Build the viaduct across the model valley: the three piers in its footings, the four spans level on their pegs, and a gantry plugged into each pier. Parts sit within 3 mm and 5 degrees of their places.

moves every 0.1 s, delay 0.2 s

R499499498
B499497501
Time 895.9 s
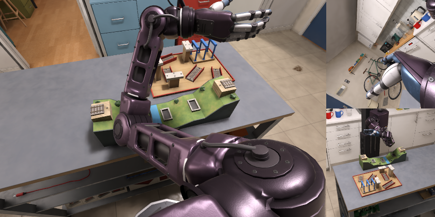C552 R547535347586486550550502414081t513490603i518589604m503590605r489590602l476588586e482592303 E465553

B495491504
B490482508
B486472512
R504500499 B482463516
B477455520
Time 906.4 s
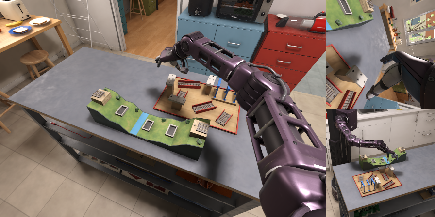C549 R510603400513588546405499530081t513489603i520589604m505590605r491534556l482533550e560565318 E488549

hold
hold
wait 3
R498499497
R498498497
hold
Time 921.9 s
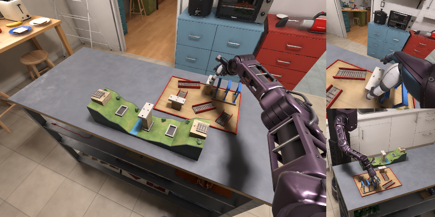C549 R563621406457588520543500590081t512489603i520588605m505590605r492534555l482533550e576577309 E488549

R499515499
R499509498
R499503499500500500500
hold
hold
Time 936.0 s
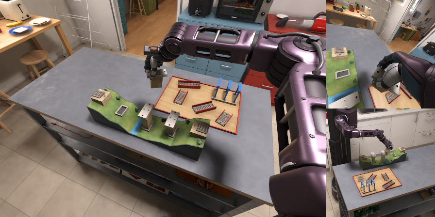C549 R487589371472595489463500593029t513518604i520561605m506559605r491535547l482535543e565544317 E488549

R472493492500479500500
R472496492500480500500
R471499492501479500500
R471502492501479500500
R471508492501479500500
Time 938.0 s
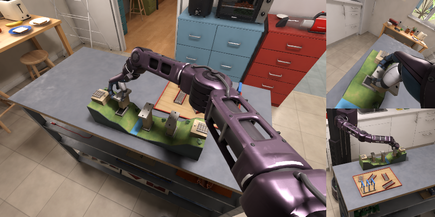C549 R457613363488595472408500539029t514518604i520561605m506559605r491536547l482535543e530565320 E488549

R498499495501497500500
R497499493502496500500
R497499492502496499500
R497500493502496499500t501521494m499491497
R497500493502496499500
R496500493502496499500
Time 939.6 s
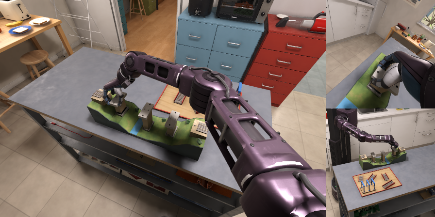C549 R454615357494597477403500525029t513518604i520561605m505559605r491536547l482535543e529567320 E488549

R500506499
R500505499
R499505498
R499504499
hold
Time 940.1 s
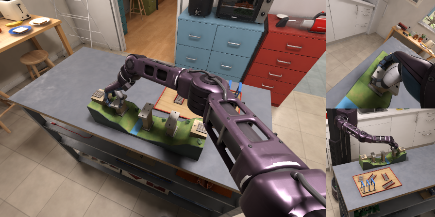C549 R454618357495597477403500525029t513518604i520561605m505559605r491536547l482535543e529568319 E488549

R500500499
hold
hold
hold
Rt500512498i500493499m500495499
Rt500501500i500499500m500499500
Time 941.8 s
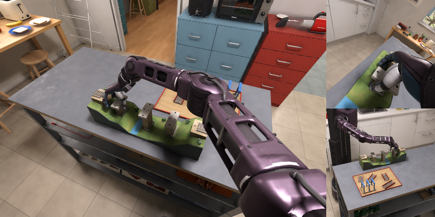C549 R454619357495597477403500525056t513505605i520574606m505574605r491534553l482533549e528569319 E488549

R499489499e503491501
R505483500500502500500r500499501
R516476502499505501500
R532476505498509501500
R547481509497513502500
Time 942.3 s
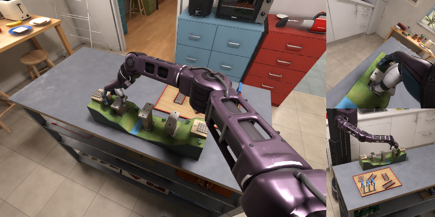C549 R456613357494597477404500527056t513505605i520574606m505574605r492534555l482533550e533565321 E488549

R557491512496516502500e557492498
R562498513495518502500
R562502513495518502500
R561506512495518502500
R560508512496518502500
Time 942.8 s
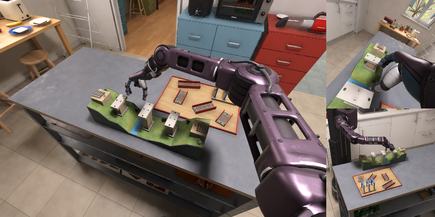C549 R482609363484595474414500551056t513505605i520574606m505574605r492533555l482533550e558562319 E488549

R560511512496518502500
R560512512497517503500e538504482
R561514512497517503500e535504481
R560515512497517503500e531505480
R559517512497517504500e526508481
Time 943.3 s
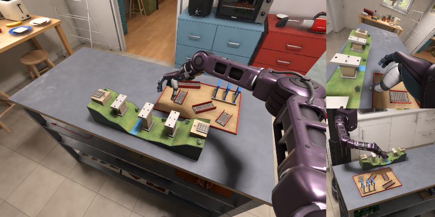C549 R511614370472593475433500574056t513505605i520574606m505574605r492533555l482533550e578564311 E488549

R558519511497517504500
R558521511498517503500
R555523510498516503500
R552526510498515503500
R543527508499513503500
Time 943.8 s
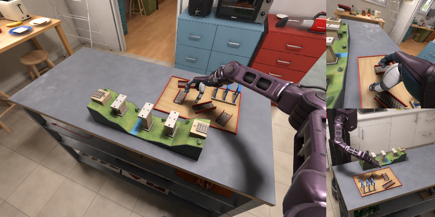C549 R539624376460589480456500590056t513505605i520574606m505574605r492533555l482533550e588569303 E488549

R530525505500509502500
R518520502500506501500
R508513501
R502508500
hold
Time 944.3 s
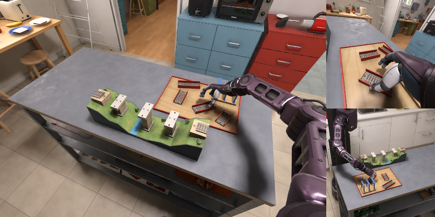C549 R553635379454588485469500595056t513505605i520574606m505574605r492533555l482533550e587576301 E488549

hold
hold
R499507499
R499515500
R499520499
R499520500
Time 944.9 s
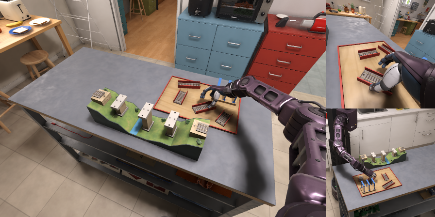C549 R553637379454588485469500595056t513505605i520574606m505574605r492533555l482533550e585578302 E488549

R499516499
R499510499
hold
hold
R499500499
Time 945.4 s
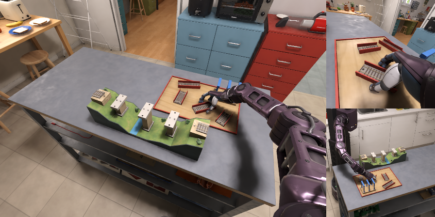C549 R553645379454588485469500595056t513505605i520574606m505574605r492533555l482533550e581582302 E488549

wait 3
Rt500510499i500490499m500488500
hold
Rt500510500i500489500m500488500
Rt500501500i500500501m499500500
Rt500507499i500498500m499498499r500500499l500500499
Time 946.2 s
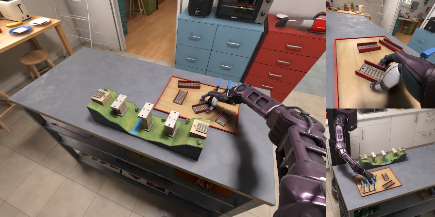C549 R553645379454588486469500595041t513511604i520566605m506565605r492533555l482533550e581583302 E488549

Rt501515498i499495499m499495498r500500497l501500498
Rt501518497i499492498m500493498
Rm500492498l501500498
Rt501518497i499489498m500490498r500500498l501500498
R499499499t501512498i499492499m500493499r500500498
Rr500500498l500500498
Rr500500498l500500498
Ri500493499r500500498
R499498499500501500500
R499493499r500501498l500501499
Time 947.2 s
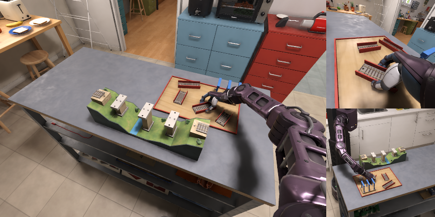C549 R553645379454588485469500595039t513513604i520565605m506565605r492533550l482533545e581583302 E488549

R497484498
R490471496497502500500e516478500
R480462493492504500500
R467458489487507500500t501515498i499492499m499493499r500501499l500501499
R457461485484509500500t501517497i499491499m499492498
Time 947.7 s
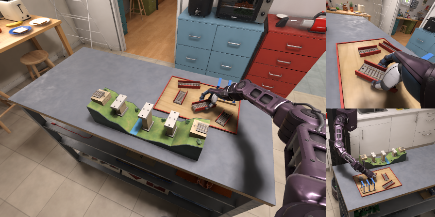C549 R549636378454587483473504596039t513513604i520565605m506565605r492534548l482534544e586575302 E488549

R450466483482510499500t501519497m499491498
R447469482482511498500m500491498r499501499
R446472480483512497500e487472514
R446473477486514497500i499490498e485472515
R447475473490515496500
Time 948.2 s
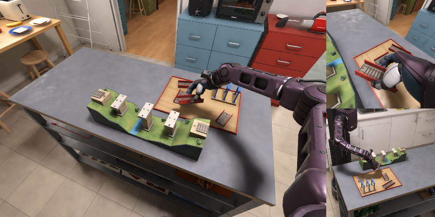C549 R527620370452581468489531594039t513513605i520565605m505565605r491535547l482535543e585561306 E488549

R449476470495516494500
R456477468502516494500
R465480468509516494500
R476485470514515495500
R482489474517513496500
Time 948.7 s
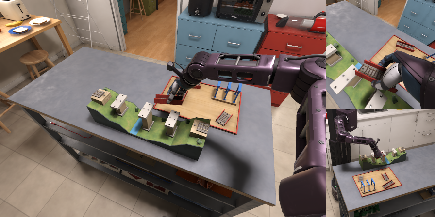C549 R505609357452585477516534593039t513513605i520564605m505564605r491536547l482535543e580549311 E488549

R487493477518511497500t501513498i499494499m500494498r500501500
R490495479517510498500t501514497i499493499
R493498483514508499500
R495500487511506500500t501516497i499492499m500493498
R497503492507504500500t501514498i500493499m500493499
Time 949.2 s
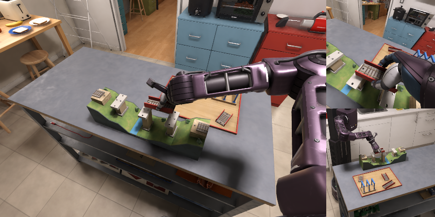C549 R499606347455589510534507594039t513513604i520565605m505565605r491536547l482535543e576549313 E488549

R498504495504503500500t501513498m500494499
R498503497
hold
hold
hold
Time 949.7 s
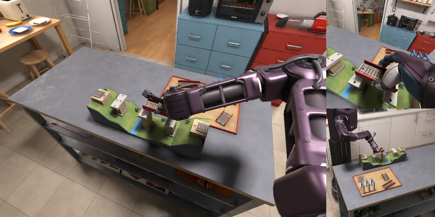C549 R498607345456588518538501592039t513513604i520565605m506565605r491536547l482535543e574552314 E488549

R499501499500500499500e497496501
R499503499500501498500e494495503
R498505499500502497500
R499506499
R499506499
R500506499
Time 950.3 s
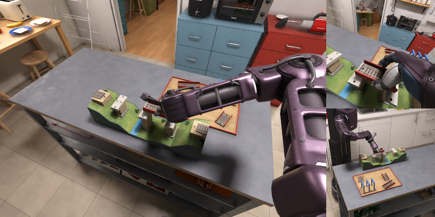C549 R498611345458589518540500592039t513513604i520565605m506565605r491536547l482535543e572553315 E488549

R499506499
R499506499
R499506499e497495502
R499506499e498495502
R499505499e498497501
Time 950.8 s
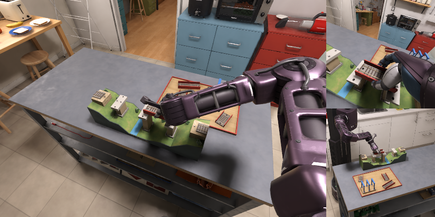C549 R498614345459589518540500592039t513513604i520565605m506565605r491536547l482535543e571554316 E488549

R499504499
R500503499
hold
hold
R499501499t501513498i499493499
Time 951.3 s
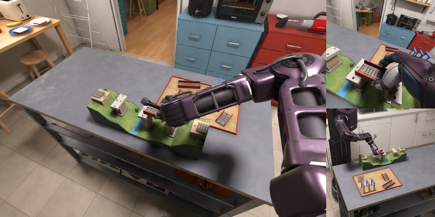C549 R498615345458589519540500592039t513513604i520565605m506565605r491536547l482535543e570553316 E488549

Rt501514498
Rt502516498i498492499m499493499
Rt501511499i499495499m499495499
Rt500502500i500499500m500499500
Rt500498500i501501500m501502500
R499500499t500496500i500503500m501504500
Rt500494500i500507500m500507500r500500501l500500501
Rt500493500i500508500m499507500r500498503
Rt500496500r500497504l500498504
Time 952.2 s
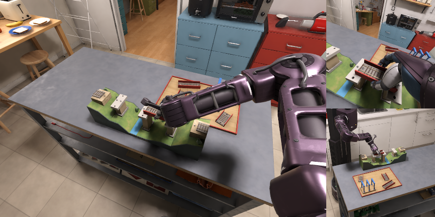C549 R498615345458589518540500592045t513510604i520567605m506568605r491536547l482535543e570553316 E488549

Ri500502500r500499504l500499503
Rr500500503l501498503
Rr500500502l501499502
R499497499r500500502l501499502
R499492499
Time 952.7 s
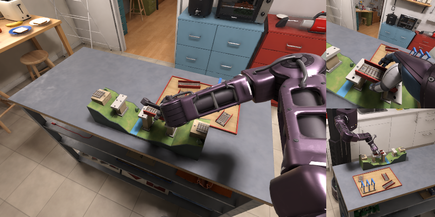C549 R498615345458589519540500592056t513505604i520574605m505574605r491534552l482533547e570553316 E488549

R501486501r500500502l500500501
R506480509498500500500l500500501
R512479520496500500500
R520481534493500500500r500500501e518482490
R527486543491500500500l500501501e519485489
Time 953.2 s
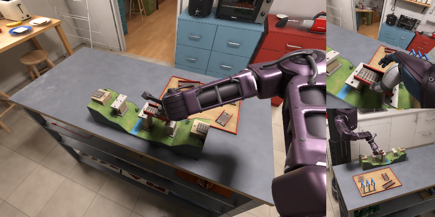C549 R501608349459590516540502592056t513505604i520574605m505574605r491534555l482532549e573548315 E488549

R533489547491500500500e516488490
R536493546491500500500e512492492
R540495543493501500500
R543498539494501499500
R547499534496501499500
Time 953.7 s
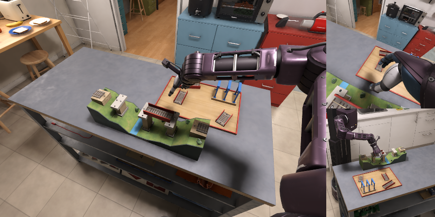C549 R516604370458591503540516590056t513505604i520574605m505574605r491534555l482533550e580543310 E488549

R550500529
R554501523e515503490
R555503517502500499500
R557503513504500498500
R557504509505500498500
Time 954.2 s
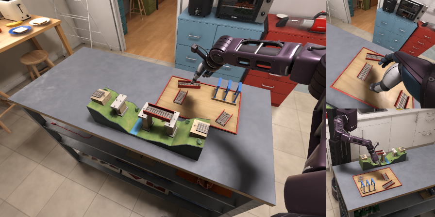C549 R541604384459591500541519589056t513505604i520574605m505574605r491534555l482533550e586545306 E488549

R557505506506501499500
R558506503506501499500
R558508500507501499500
R557508499507500499500e517509481
R554510498507500499500e514508485
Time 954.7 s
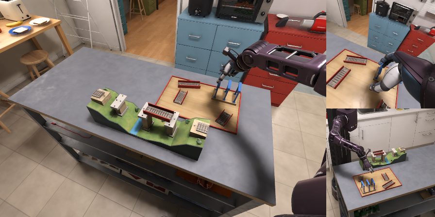C549 R569607387460591508542510590056t513505604i520574605m505574605r491534555l482533550e595550298 E488549

R547511498507500499500e510508488
R536512498506501499500
R524511498
R513508498502500500500
R505506499501500500500
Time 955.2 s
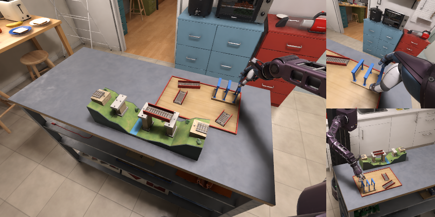C549 R590613387461591517542501591056t513505604i520574605m505574605r491534555l482533550e600554293 E488549

R501503499
hold
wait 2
B501499506
B504495520
B508491537
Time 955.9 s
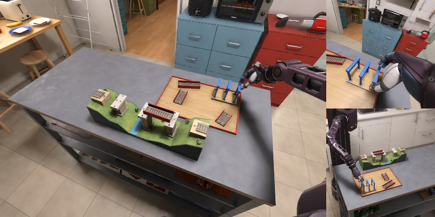C549 R592615387461590518542500591056t513505604i520574605m505574605r491534555l482533550e600555294 E488549

B511487553
B514485564
B515483570
B515484568
B513485564
